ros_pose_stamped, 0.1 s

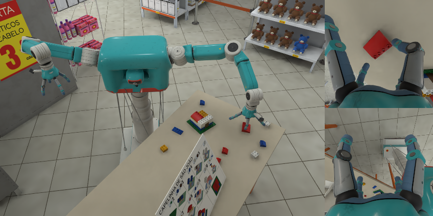R 327 -394 326, 0 0 -100, -70 71 0, 126, tips 0 -73 123, 72 0 123, 0 72 123, -72 0 123. L 383 651 49, 1 1 -100, 95 -32 0, 73, tips 0 44 123, 96 0 109, 0 -43 123, -93 0 111. Base. Camera 1345 169 1137, -71 -1 -70, 2 100 -3
right_pose: {position: {x: 0.3266, y: -0.3936, z: 0.3258}, orientation: {x: -0.380, y: 0.925, z: 0.002, w: 0.000}}
right_gripper: {position: 0.1261}
right_thumb: {thumb_x: 0.0000, thumb_y: -0.0726, thumb_z: 0.1232}
right_index: {index_x: 0.0724, index_y: 0.0000, index_z: 0.1233}
right_middle: {middle_x: 0.0000, middle_y: 0.0724, middle_z: 0.1233}
right_ring: {ring_x: -0.0724, ring_y: 0.0000, ring_z: 0.1233}
left_pose: {position: {x: 0.3829, y: 0.6507, z: 0.0493}, orientation: {x: -0.812, y: -0.584, z: -0.005, w: 0.001}}
left_gripper: {position: 0.0735}
left_thumb: {thumb_x: 0.0000, thumb_y: 0.0438, thumb_z: 0.1234}
left_index: {index_x: 0.0958, index_y: 0.0000, index_z: 0.1090}
left_middle: {middle_x: 0.0000, middle_y: -0.0431, middle_z: 0.1228}
left_ring: {ring_x: -0.0931, ring_y: 0.0000, ring_z: 0.1113}
base: {forward: 0.0000, left: 0.0000, turn_left: 0.000}

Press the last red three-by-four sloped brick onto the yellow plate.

right_pose: {position: {x: 0.3268, y: -0.3935, z: 0.3258}, orientation: {x: -0.380, y: 0.925, z: 0.003, w: 0.000}}
right_index: {index_x: 0.0723, index_y: 0.0000, index_z: 0.1233}
right_middle: {middle_x: 0.0000, middle_y: 0.0723, middle_z: 0.1233}
left_pose: {position: {x: 0.3833, y: 0.6500, z: 0.0347}, orientation: {x: -0.812, y: -0.583, z: -0.004, w: 0.002}}
left_gripper: {position: 0.0738}
left_thumb: {thumb_x: 0.0000, thumb_y: 0.0439, thumb_z: 0.1234}
left_index: {index_x: 0.0962, index_y: 0.0000, index_z: 0.1087}
left_middle: {middle_x: 0.0000, middle_y: -0.0432, middle_z: 0.1231}
left_ring: {ring_x: -0.0964, ring_y: 0.0000, ring_z: 0.1081}
base: {forward: -0.0002, left: 0.0000, turn_left: 0.000}
